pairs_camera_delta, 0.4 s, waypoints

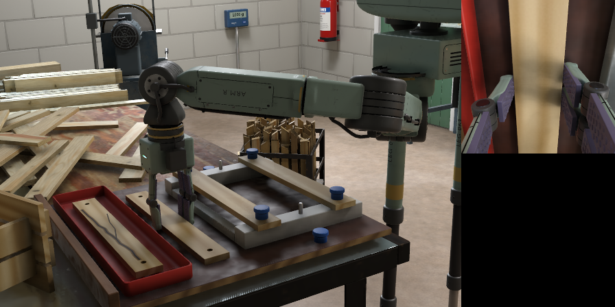R -108 113 1152, 3 96 29, 87 -17 47, 45. Camera 474, -4 -96 -29

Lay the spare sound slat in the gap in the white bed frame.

position x=-1 y=-42 z=-12 rotation rx=+0.0 ry=+0.0 rz=+0.0 grip=-9
